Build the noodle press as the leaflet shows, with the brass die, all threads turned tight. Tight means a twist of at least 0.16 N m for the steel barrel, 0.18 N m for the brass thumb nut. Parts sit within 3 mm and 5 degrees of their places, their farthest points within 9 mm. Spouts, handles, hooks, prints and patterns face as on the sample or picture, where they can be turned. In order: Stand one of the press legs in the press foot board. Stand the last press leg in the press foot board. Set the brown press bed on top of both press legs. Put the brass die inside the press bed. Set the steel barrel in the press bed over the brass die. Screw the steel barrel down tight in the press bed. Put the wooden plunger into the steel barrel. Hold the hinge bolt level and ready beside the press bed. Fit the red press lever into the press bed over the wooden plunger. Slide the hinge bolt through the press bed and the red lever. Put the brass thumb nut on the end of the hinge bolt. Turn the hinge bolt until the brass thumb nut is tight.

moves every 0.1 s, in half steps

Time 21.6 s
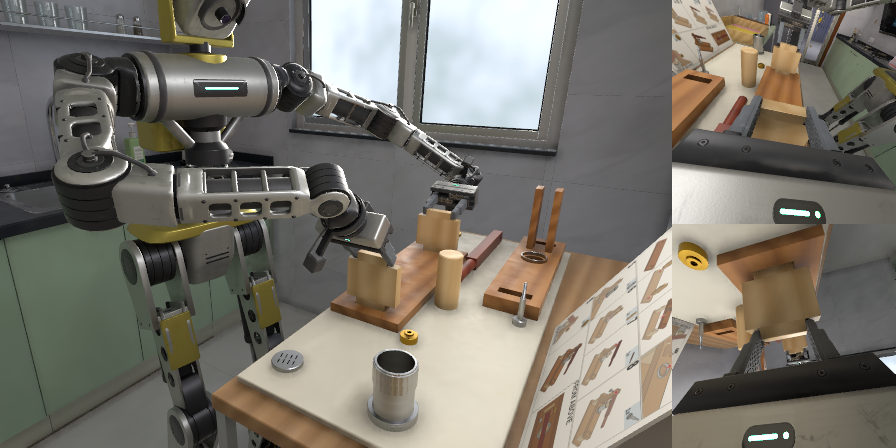C518 R521577426539570560416501554059e430535377 L564577493447520418416499554059e534528556

R500528500 L500528500
R500528500 L500528498
R502528500 L500528498
L502524498
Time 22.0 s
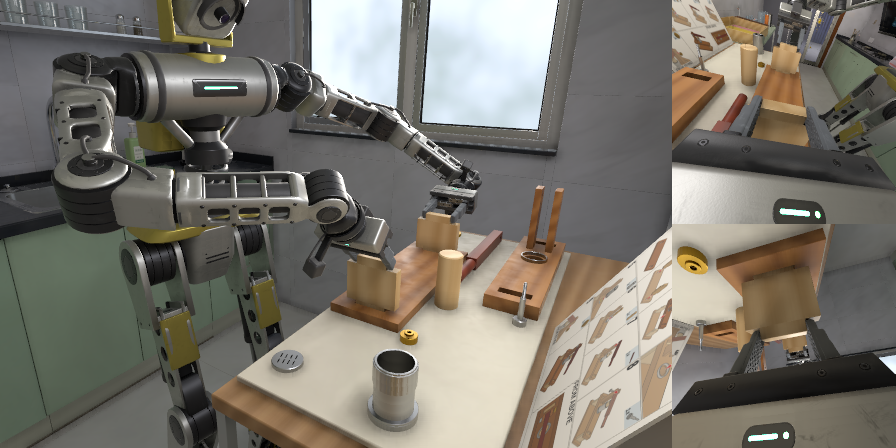C518 R521579426539569561416501554059e429536377 L564579493447520417416500554060e535530554

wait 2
R500520500
hold
R502526500 L500518500
R502530500 L500524500
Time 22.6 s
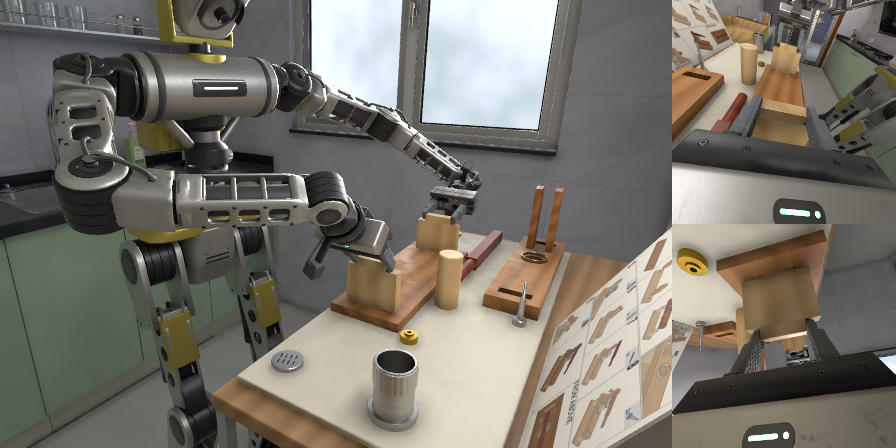C518 R521580426539569561416501554059e429537378 L564579493447519417416500554060e535530554

R500534500 L502528498
R502534500 L502532498
R502538500 L502536498
R500544500 L502540498508498499500
